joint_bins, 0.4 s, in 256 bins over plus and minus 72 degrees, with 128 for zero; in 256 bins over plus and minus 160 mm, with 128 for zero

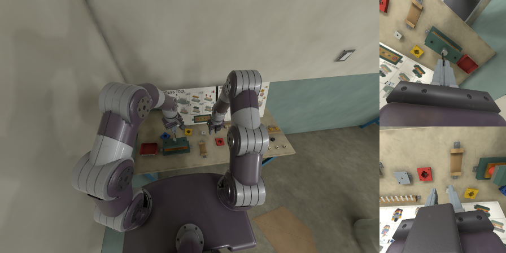R joints 6 43 7 110 1 20 166, 437 -226 172, 0 1 -100, -13 99 1, 30. L joints -24 21 27 92 0 38 48, 428 26 262, 1 0 -100, -41 91 -1, 4. Torso joints 865. Camera 15 -11 890, 56 -8 -82, -14 -99 0

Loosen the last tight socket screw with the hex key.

128 128 128 128 128 128 128 81 133 126 129 131 128 126 45 0 128
